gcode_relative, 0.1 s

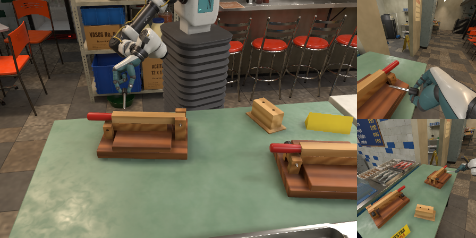R 425 -537 953, 54 -19 -82, -27 -96 4, 7, tips 15 31 124, 16 60 125, 7 45 63, -10 42 56, -22 41 51. Base. Camera 1381 -745 1479, -75 34 -57, 41 91 0

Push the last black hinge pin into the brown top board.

G91 G1 X-2.3 Y-6.1 Z-9.2 A-0.6 B-2.9 C-2.8 S0.0
